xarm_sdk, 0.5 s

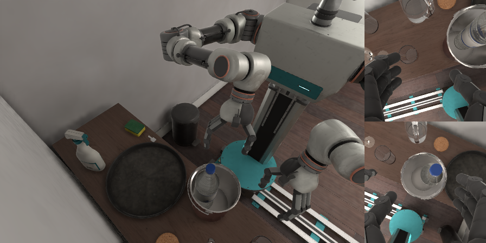R 580 5 373, 41 15 -90, 46 -89 6, 95, tips 0 -56 145, 23 57 147, 0 56 146, -23 55 147. L 587 194 300, 40 -6 -92, -38 -92 -10, 79, tips 0 50 145, 23 -47 147, 0 -47 147, -23 -47 147. Camera 919 134 895, -47 -43 -77, -68 74 0
right.set_servo_cartesian([579.9, 5.4, 372.9, 176.3, -25.5, 29.0])
right.set_gripper_position(640)
right.move_thumb(0.0, -56.5, 144.8)
right.move_index(23.0, 56.5, 146.7)
right.move_middle(0.0, 56.1, 146.4)
right.move_ring(-23.0, 54.9, 146.6)
left.set_servo_cartesian([587.4, 194.2, 299.5, -173.9, -22.9, -24.6])
left.set_gripper_position(533)
left.move_thumb(0.0, 49.6, 144.8)
left.move_index(23.0, -47.2, 146.9)
left.move_middle(0.0, -47.2, 146.9)
left.move_ring(-23.0, -47.2, 146.9)

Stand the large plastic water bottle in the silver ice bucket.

right.set_servo_cartesian([546.4, -8.2, 423.5, 176.3, -25.2, 29.0])
right.set_gripper_position(645)
right.move_thumb(0.0, -57.1, 144.7)
right.move_index(23.0, 55.6, 146.7)
right.move_middle(0.0, 55.9, 146.7)
right.move_ring(-23.0, 55.3, 146.6)
left.set_servo_cartesian([587.2, 194.1, 299.7, -173.9, -22.9, -24.6])
left.set_gripper_position(536)
left.move_thumb(0.0, 49.8, 144.8)
left.move_index(23.0, -47.5, 146.9)
left.move_middle(0.0, -47.5, 146.9)
left.move_ring(-23.0, -47.5, 146.9)
